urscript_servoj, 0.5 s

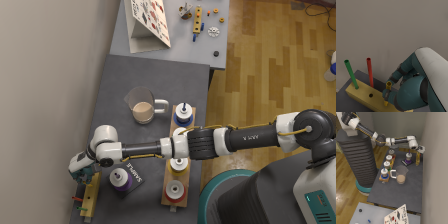R joints 46 17 50 36 -57 9, 682 -319 157, 13 48 -87, 96 -27 0, 0, tips 15 36 124, 16 54 125, 6 44 72, -10 40 64, -21 39 57. Torso joints 444. Base. Camera 442 -77 1275, -11 -34 -93, -95 30 0
servoj([0.8025, 0.2890, 0.8745, 0.6221, -0.9956, 0.1648])
rq_move(255)
set_thumb([0.015, 0.036, 0.124])
set_index([0.016, 0.054, 0.125])
set_middle([0.006, 0.044, 0.072])
set_ring([-0.010, 0.040, 0.064])
set_little([-0.021, 0.039, 0.057])
set_torso([0.444])
set_base([0.000, 0.000, 0.0000])

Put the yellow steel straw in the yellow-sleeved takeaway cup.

servoj([0.7993, 0.2991, 0.9753, 0.6002, -1.0787, 0.2247])
set_thumb([0.016, 0.050, 0.119])
set_index([0.018, 0.042, 0.120])
set_middle([0.006, 0.044, 0.066])
set_ring([-0.010, 0.040, 0.058])
set_little([-0.021, 0.040, 0.053])
set_base([0.000, 0.000, 0.0001])
